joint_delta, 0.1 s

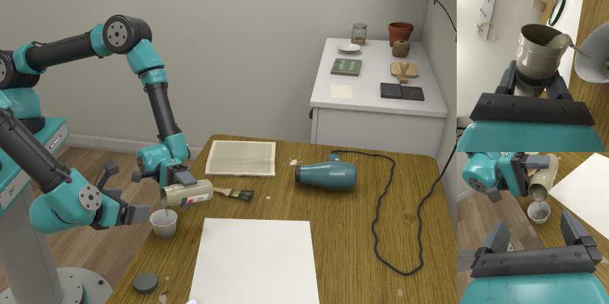R joints 28 36 107 70 49 36, 557 -328 139, 50 74 -45, 83 -56 0, 92. L joints -16 73 90 146 59 -83, 674 -223 103, 66 -75 -2, -14 -10 -98, 51. Camera 879 -1127 758, -9 86 -51, 100 9 -3

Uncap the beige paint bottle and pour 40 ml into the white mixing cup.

L500500500500500500493
